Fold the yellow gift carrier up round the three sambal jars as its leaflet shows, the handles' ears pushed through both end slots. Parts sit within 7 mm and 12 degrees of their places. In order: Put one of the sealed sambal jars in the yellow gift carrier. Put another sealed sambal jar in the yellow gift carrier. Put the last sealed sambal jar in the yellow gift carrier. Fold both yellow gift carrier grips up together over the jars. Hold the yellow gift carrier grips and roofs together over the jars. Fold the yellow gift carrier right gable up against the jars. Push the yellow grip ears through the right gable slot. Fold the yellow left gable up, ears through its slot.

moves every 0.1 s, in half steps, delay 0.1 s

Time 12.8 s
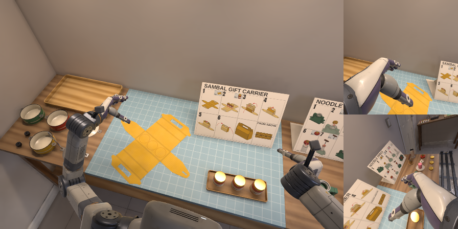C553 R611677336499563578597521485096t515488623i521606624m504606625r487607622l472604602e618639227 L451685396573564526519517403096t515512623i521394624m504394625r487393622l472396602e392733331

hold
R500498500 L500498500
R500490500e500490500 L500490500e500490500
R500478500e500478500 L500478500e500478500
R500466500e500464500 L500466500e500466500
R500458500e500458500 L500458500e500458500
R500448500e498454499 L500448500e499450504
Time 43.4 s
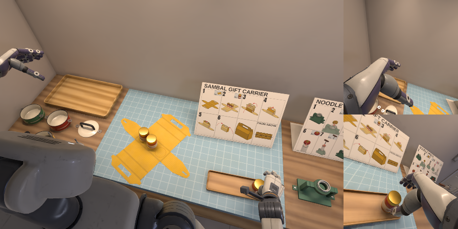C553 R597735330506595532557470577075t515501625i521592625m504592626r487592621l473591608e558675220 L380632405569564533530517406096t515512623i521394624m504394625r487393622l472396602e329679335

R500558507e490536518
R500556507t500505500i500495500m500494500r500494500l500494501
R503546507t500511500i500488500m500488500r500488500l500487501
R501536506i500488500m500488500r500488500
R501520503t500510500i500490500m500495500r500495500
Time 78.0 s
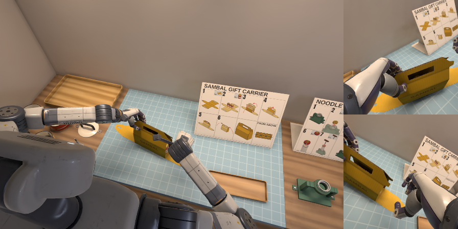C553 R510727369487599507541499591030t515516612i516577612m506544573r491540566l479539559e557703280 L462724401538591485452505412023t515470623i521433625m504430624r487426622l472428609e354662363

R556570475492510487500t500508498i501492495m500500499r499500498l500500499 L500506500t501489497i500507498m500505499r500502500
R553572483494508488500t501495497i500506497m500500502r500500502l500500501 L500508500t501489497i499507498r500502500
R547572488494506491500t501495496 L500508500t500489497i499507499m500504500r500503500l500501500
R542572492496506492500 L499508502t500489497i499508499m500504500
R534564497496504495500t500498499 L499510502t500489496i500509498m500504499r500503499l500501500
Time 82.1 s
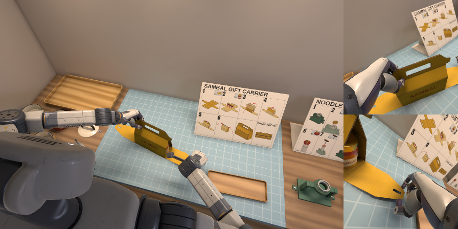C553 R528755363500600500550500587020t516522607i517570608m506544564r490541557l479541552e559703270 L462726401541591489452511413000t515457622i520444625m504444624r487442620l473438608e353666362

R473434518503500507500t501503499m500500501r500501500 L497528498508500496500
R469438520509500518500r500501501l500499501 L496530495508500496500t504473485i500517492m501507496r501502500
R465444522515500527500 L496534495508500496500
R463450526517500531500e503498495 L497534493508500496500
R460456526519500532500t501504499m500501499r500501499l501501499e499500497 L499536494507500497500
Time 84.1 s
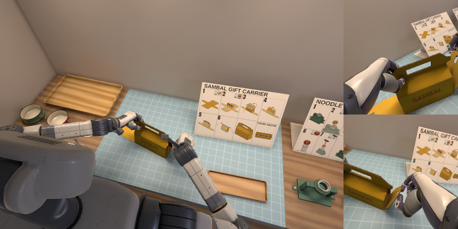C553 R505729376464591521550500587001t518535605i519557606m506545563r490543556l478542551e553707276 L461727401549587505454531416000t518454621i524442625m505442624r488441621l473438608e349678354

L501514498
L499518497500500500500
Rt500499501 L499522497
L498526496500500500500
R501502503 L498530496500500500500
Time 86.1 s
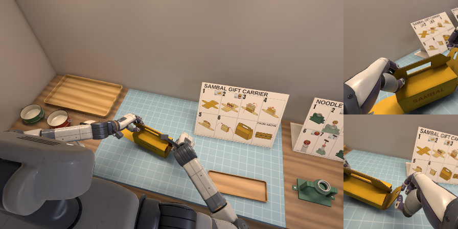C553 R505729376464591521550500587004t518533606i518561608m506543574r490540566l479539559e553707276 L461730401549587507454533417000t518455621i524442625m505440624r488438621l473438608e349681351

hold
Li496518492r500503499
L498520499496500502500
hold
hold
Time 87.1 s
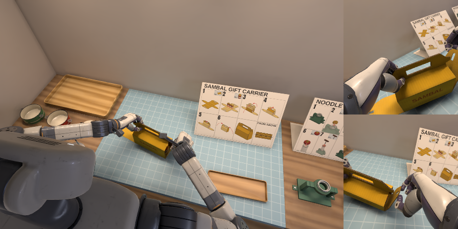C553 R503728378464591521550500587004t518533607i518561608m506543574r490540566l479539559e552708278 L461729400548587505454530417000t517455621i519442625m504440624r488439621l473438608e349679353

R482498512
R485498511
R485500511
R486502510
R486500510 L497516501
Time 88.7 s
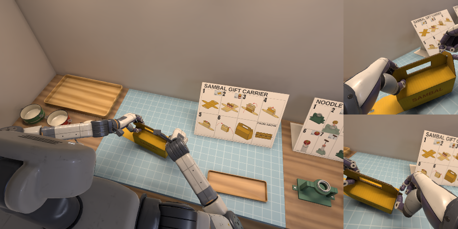C553 R498728381463591521550500587005t518532606i518561608m506543574r490540566l479539559e547711283 L461729400548588504454529416031t516472623i519428625m503426625r488426621l472424610e348679353

Rt501500500 L498470506491500513500t499523501i501483500m500485500r500485500l501485499e510444536
L498458513487500523500r500493500l502496499
L494452515485498529500i501498500l501499499
L485450519486498534500
Rt501501500 L474458521489498534500l499499500
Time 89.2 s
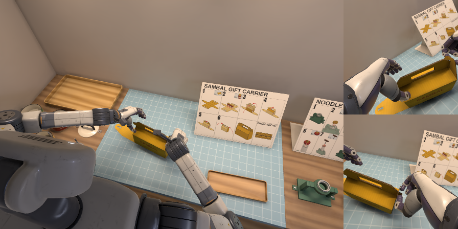C553 R498728381464591521550500587005t518532606i518561608m506543574r490540566l479539559e547711283 L459720403533594496452513413069t515495624i521411625m503411625r488410622l473410608e351665361

L460472526496500534500l500499500
L452486530500500532500
Rt500501500 L456496528503502524500
L466498521503502517500e502478504
Rt500500501 L480500511503500509500e499484502
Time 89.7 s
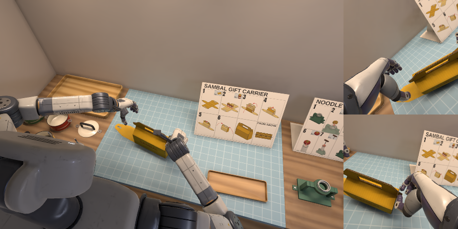C553 R498727381463591522550500587004t518533606i518561608m506543574r490540566l479539559e547711283 L448716409507600495450499413070t515496624i521411625m503411625r488410622l473411609e354651366

L492500504
hold
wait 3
Lt500502500i500497500m501505499r500501500
Lt500507500i498492500m501525490r500516497l500504501
Lt500512500i496488500m501539472r501541479l503531498
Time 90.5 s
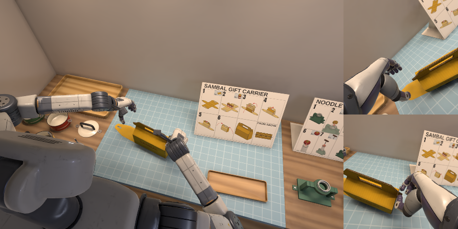C553 R498728381464591522550500587004t518533607i518561608m506543574r490540566l479539559e547711283 L447716410506600496451499413070t515496624i521410625m504412625r488410622l473411609e354650366

Rt500500499 Lt500514499i495488499m502536459r502546455l506549477
Li498493498m500517466r502528452l505539454
Li498497499m501506483r501506471l501514456
Li499497499m501502493r501500489l499500476
Lm501501495r500499497l500500495
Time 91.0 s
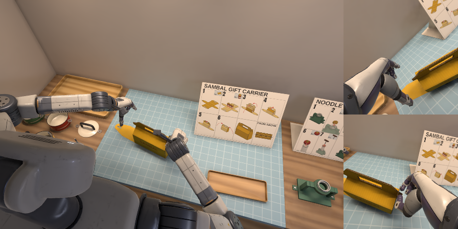C553 R498728381464591521550500587004t517533606i518561608m506543574r490540566l479539559e547711283 L447716410506600496451499413070t515511623i516398625m506456579r490460570l479462568e354650366

Lm500500496r500500498l501500498
L499502502t500489501i499507501l501499498
L488508506501500503500t500484500i499511502r500501499
L473516515t500486497i500513500
L452528528502500504500t500489492i500512493
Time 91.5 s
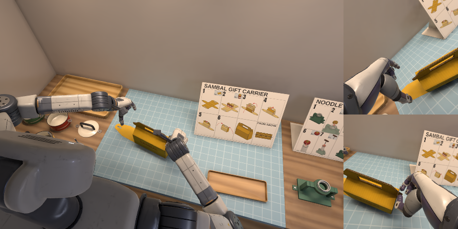C553 R498728381464591522550500587004t518533606i518561608m506543574r490540566l479539559e547711283 L445716411505600496451499413053t515499624i515404625m506456575r490460566l479461560e353650365

L433538537502500504500t500488484i500512488
L426548541504500505500t501490489i501510489
L426556541504500505500t500493500i501509497m500500498r500500499l500500499
L435564535504500505500t500499497i501503493m501500500r500499500l500500499e485518487
L449570528502500504500t499495498i500504499m500500499r500500499e495518494
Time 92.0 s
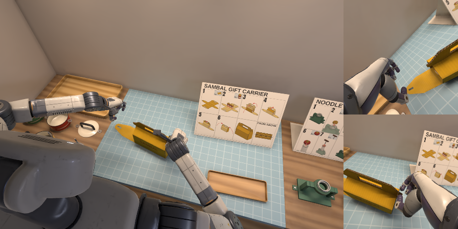C553 R498728381464591522550500587004t517533606i518561608m506543574r490540566l479539559e547711283 L431726419501600498450499413030t516484611i516422614m506456574r490460566l479461560e347653362

L468576519t500487494i501512497m500500497r500500497l500500498
L482580509t499500500i499501499m499500500r500501500l500500501
L493578503t500495499i501506495m500500499r500500499l500500499
L498574499t500508499i499492497m500500502r500500502l500500501
L500560500
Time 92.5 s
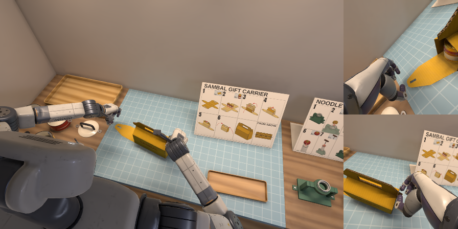C553 R498728381464591521550500587004t517533606i518561608m506543574r490540566l479539559e547711283 L423745424500600499450499413020t515477609i517429609m506457573r490460565l479461559e348661361

L500542500i499493500m500500502
L500522500t500503500
hold
hold
hold
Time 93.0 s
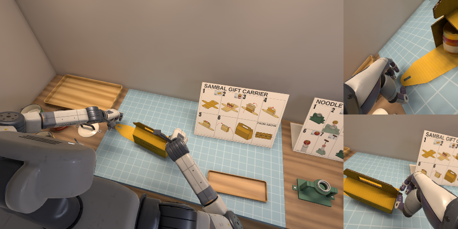C553 R498728381464591522550500587004t518533606i518561608m506543574r490540566l479539559e547711283 L423755423500600499450499413029t516484607i516422607m506457574r490460566l478461559e351667360

L500502500
L500512500
L498524499
L498532499e512512501
L501530498
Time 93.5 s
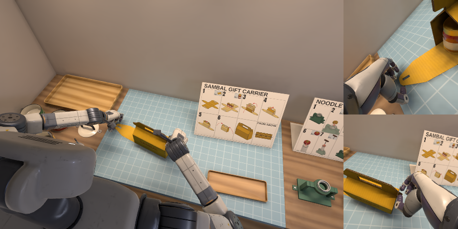C553 R498728381464591522550500587004t518533606i518561608m506543574r490540566l479539559e547711283 L422758423500600499451499413029t516484607i516422607m506456574r490460566l478461559e352669360

L501526498
L500520500
L499512502
Lt501497499i501505500
Lt501489500i501511501
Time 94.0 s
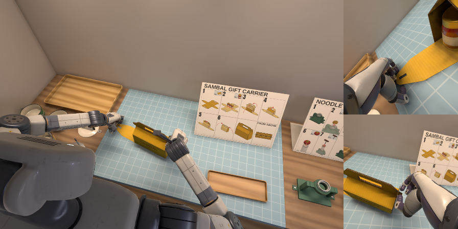C553 R498727380464591522550499587004t518533606i518561608m506543574r490540566l479539559e547711283 L423761423500600499451499413028t516483607i516423607m506456574r490460566l478461559e354670360

Lt501487500i501511501
Lt501490500i499498501
Lt500502499i500500499
Lt500501499i500503499m500500497r500499498l501500498
Lr500500497
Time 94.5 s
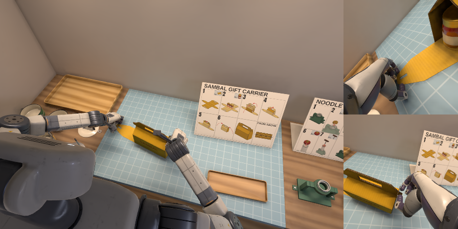C553 R498728381464591522550499587004t518533606i518561608m506543574r490540566l479539559e547711283 L423762424500600500451500413020t516477606i517428606m506456574r490460565l479461559e354671360

Li500505500m500500497r500500497l501500497
Lt500498500m500500497r500500497
Lm500500497r500500497l500500498
hold
Lm500500497r500499498l500499498
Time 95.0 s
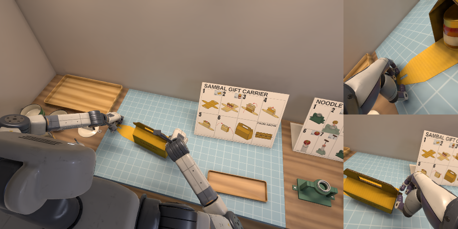C553 R498728381464591522550499587004t518533606i518561608m506543574r490540566l479539559e547711283 L423762424500600499451499413020t516478606i517430606m506456569r490460561l479461555e354671360

L498502496
L498488496
L503468495m500499499r499499499l500499499
L508444496
Rt500500501 L516434491
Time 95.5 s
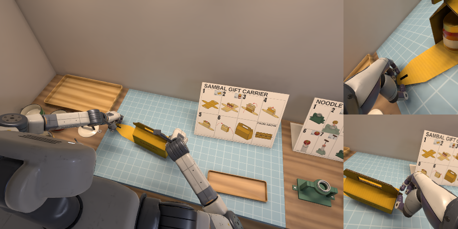C553 R498728381464591521550500587004t517533606i518561608m506543574r490540566l479539559e547711283 L423756423500600499451499413020t516478607i517430607m506456566r490458559l478459553e351668360

L522432489
L527434485495500494500e489466505
L531440483488500482500e488466504
L535446481485500473500e487472501
Rt501499500 L538450480481500468500t502497499r500499499e487480498
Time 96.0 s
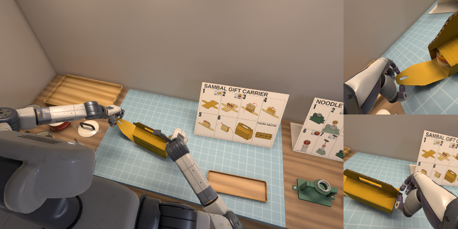C553 R498728381464591522550500587004t517533607i518561608m506543574r490540566l479539559e547711283 L430740419510599494451499413020t515478607i517430607m506455566r490458559l478459553e348660360

L542456478479500466500t502497498i500504499m500500499r500499498l500500499
L543464476481500468500
L542472478484500474500t502496499i501505500m500500498r500499498l500499499
L535480481488498479500t500498500r500500499
L533488484493498485500t500500501m500500501r500500501l501500501
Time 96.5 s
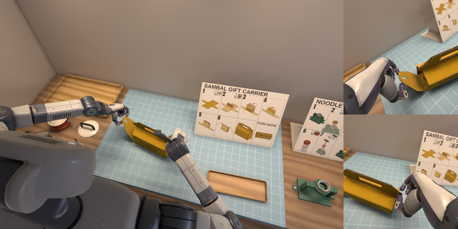C553 R498728381464591521550500587005t518533606i518561608m506543574r490540566l479539559e547711283 L441731413534592480451499413014t517474605i518435607m506455564r490457557l478458552e346659360

L527496485t500499500i500501500m500501502r500501502l501501502
L522498489i500501500m500501503r500501503
L512500494i500501500l500501502
Lt500499500i500501500m500500502
Lt500496501i500503501m500500508r500501506l500502506
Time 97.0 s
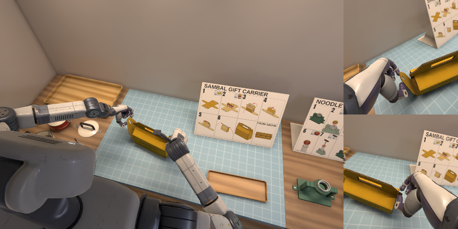C553 R498728381463591522550500587005t517532606i518561608m506543574r490540566l479539559e547711283 L445730411536591479451499413012t517473605i518436607m506456567r490458560l478459554e348660360

Lm500500507
Lt500496501
L506498495t501500500
L513496487t501499499i501503499m500500498r500500499l501499498
R500500500500498500500 L520494485t500501500i500501500m500500501r500500501l501500500
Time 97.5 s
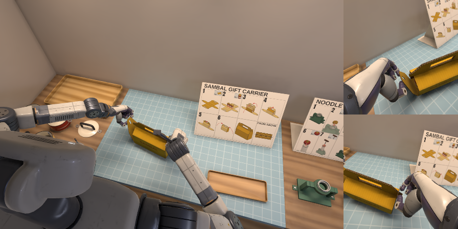C553 R498728381464591522550500587005t517532606i518561608m506543574r490540566l479539559e547711283 L447730410536591479451499413006t518469606i518439608m506457573r490459565l478461559e348661360

Rt501500501 L521494488t500498499i500502499m500500499r500500499l501500499
R502500501 L520496489m500500498r500500497l500500498e510496507
L516498491m500500497
L515498493t500499500m500500497r500500497l500500498
L515498493r500499498l500499498
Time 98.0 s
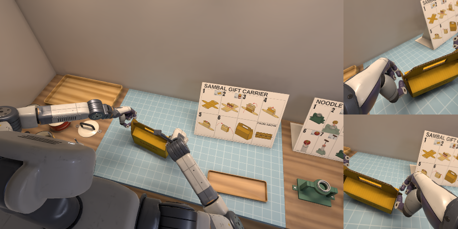C553 R498728381463591521549500587005t518532607i518561608m506543574r490540566l479539559e548710283 L451729407536591479451499413003t518467605i518441607m506457571r490459563l479461557e350661361

R495500504 L513500492t500499500m500500498
R492500504t501501499 L513500492
R492500504 L508500496
Lt501501501i500499501m500500501r500500501l501500501
R495500504499498502500t502501500
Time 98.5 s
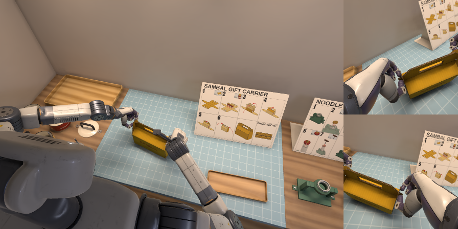C553 R498728381464591521549500587005t517532606i518561607m506543574r490540566l479539559e547711283 L453729406536591479451499413002t517466605i518441607m506457569r490459561l479460555e351661362

Lm500500502r500501502
Lm500500502l500501501
R494500501500500500500i500500501
Rt503502500 Lm500500502r500500501l500500501
Ll500500501
R498502499 L501502498i500498501r500500501
R506504495 L493504503l500500501
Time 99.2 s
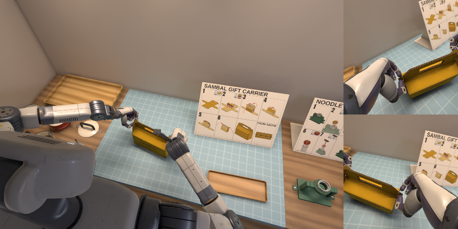C553 R498728381463591521549500587004t517533607i518561608m506543574r490540566l479539559e547711283 L453729406536591479451499413002t517466605i518441607m506457572r490460564l479461558e351661362

R518504491 L482504509t500502501r500500501
R529502486500498500500t501500500 L469504517500498500500
R535494481499494497500t499495500i499503499 L464496521501502503500m500500501
R539484478497488493500t498495500 L461484522504508505500t500501500i499498500r500500501
R537470482496482488500t498491500i499508500e554454499 L463468523508516510500t500507500i499492500m500500502l500500501
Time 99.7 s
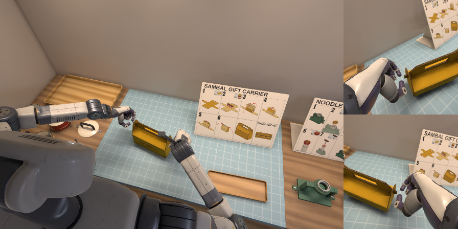C553 R504727378464591519546500589007t519531606i518563608m506543575r490540566l479539559e554706278 L447729409535591479450499413005t517468606i518439608m506457573r490460565l478461558e347659361

R532460485494478484500i499507500 L470460518510524514500t500509501i499491500r500500501
R522454489494474481500t499491501i499510500 L478454514511528515500t499510500i499490500
R517452492494472481500t499492501i499507500 L484452509511528515500t499509501i499492500
R511454495492474483500t499491501i499508501 L488454506511526515500t498509501i498491501e501468506
R507460497493480485500t499494501 L494460505510522514500e504468508
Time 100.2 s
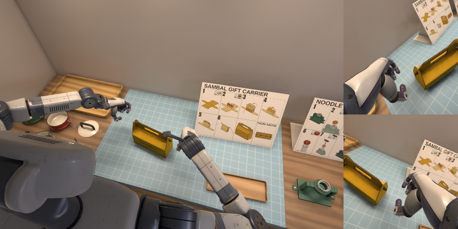C553 R510718375473596510529499596024t517520607i516574608m506543575r490540566l479539559e564697282 L440720413522596481435500424023t517480607i517427608m506457574r490460566l478461559e346652361

R503474499497486491500t499497501 L498474503506514509500
R503490499498494496500
R500496500 L500496500500502500500
hold
hold
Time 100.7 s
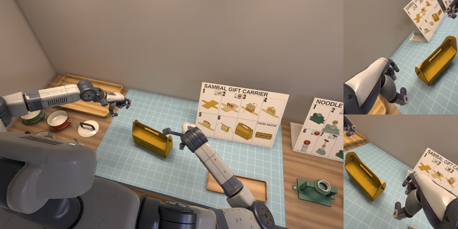C553 R511713374480598504519500598032t515514608i516579609m506543575r490540566l479539559e566694287 L439714414514598484427499431032t515486608i515421609m506457574r490460566l478461559e347648362

L500500500
hold
hold
hold
hold
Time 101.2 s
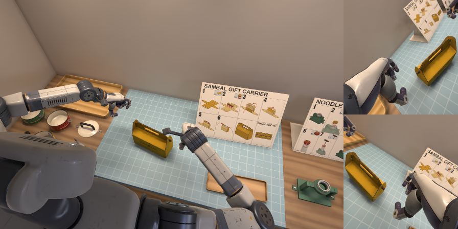C553 R511713374480598504519500598032t515514608i516579609m506543575r490540566l479539559e566694287 L439714414514598484427499431032t515486608i515421609m506457574r490460566l478461559e347648362

hold
hold
hold
hold
hold
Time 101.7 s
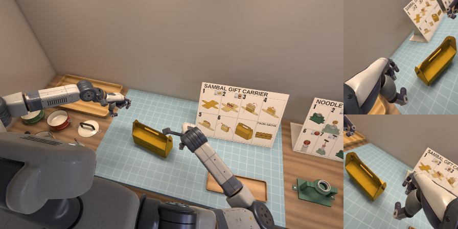C553 R511713374480598504519500598032t515514608i516579609m506543575r490540566l479539559e566694287 L439714414514598484427499431032t515486608i515421609m506457574r490460566l478461559e346648362

done
